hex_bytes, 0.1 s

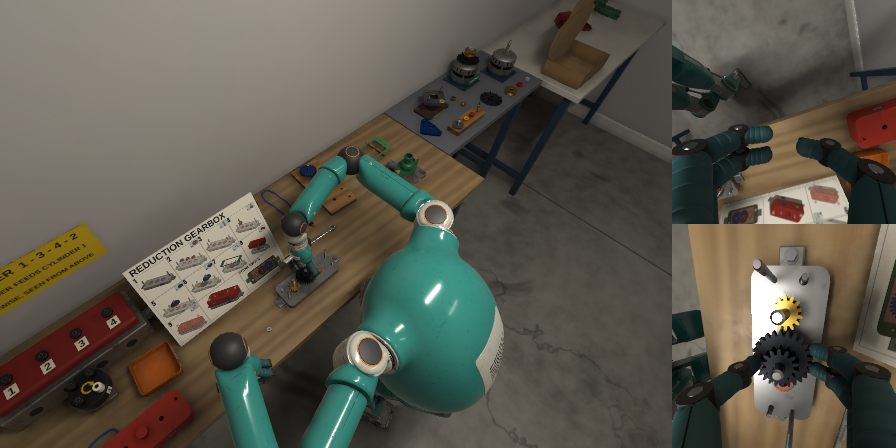R -79 1135 624, 10 99 -12, -75 15 64, 51, tips 0 -34 145, 12 35 146, -12 35 147. L -190 997 245, 1 100 0, -93 1 -37, 22, tips 0 20 129, 12 -19 130, -12 -19 130. Base. Camera 1195, 2 81 59, 100 -2 0

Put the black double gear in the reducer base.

7FF80D81D800800800B60800800800800800800800800800800800800800800800D2D800800800800800800800800800800800800
